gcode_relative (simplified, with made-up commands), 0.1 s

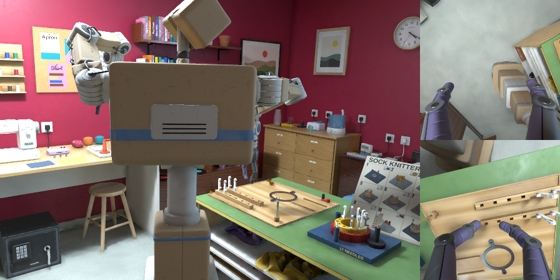R 369 -321 916, 0 0 -100, 96 27 0, 32, tips 0 -25 146, 0 24 147. L 454 280 1205, 0 0 -100, 0 -100 0, 126, tips 0 75 146, 0 -74 147. Base. Camera -1109 48 1380, 97 -12 -19, -12 -99 2

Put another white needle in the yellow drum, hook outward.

T1 G91 G1 X21.3 Y15.7 Z-1.1 A0.1 B0.0 C2.3 S32.1
